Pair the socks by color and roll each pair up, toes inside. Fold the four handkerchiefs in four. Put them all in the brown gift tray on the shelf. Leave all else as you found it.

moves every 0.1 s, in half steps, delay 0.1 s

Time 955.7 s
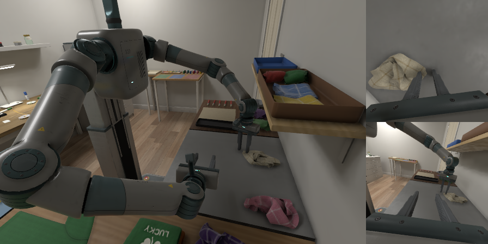C527 R516611387529526592595500470056e420557315 L577653447502600499428502569035e548551521

L500506502
hold
R500498502
hold
hold
L498504502500502500493
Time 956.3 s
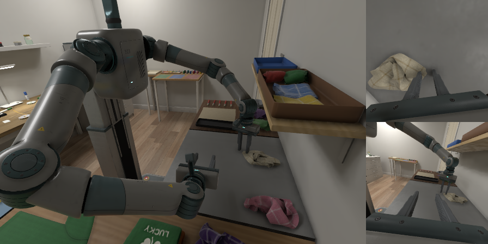C527 R516611387529526592596500470056e420557315 L578653447502600499428502569034e548552521

L500504502
L502504500498502500490
L502504500498500498500
L504504498498500498495
L504504498
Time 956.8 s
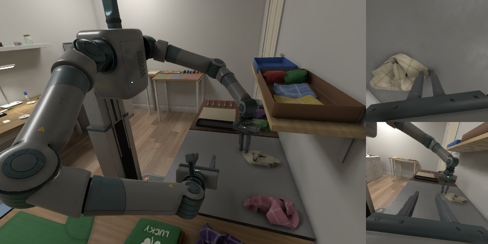C527 R516611387529526592595500470056e420557315 L578653446503600497429504570017e548552521

L504504498498500498493
L504504498
L504504498498500498497
L504504498498500496500
L504504498498500496495
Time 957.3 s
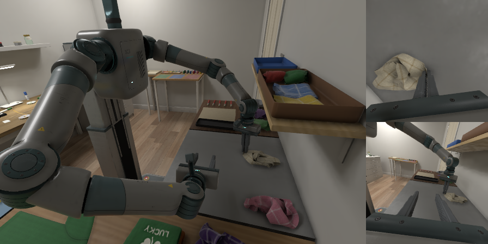C527 R516611387529526592595500470056e420557315 L579653445504600496429506570004e548552521

L504504498
L504504498
hold
hold
hold
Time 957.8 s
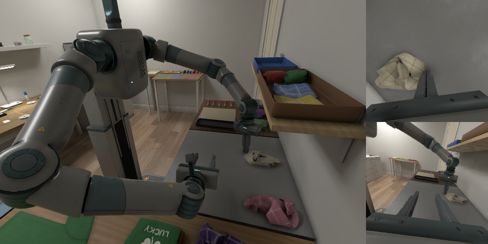C527 R516611387529526592595500470056e420557315 L580653444505600495429507570002e548552521

L496498504500500502500
L492488507502500504500
L483474509504500506500
L473458512506500506500
L457448513504500506500
L445444516504500506500
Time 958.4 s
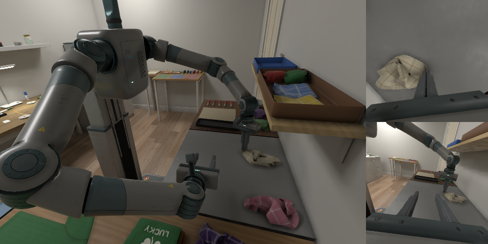C527 R516611386529526592595500470056e420557315 L577649446502600498428503570002e549550521

L439444516
L435446515
L437444515500496502500
L441440512500494502500
L447434510500492502500
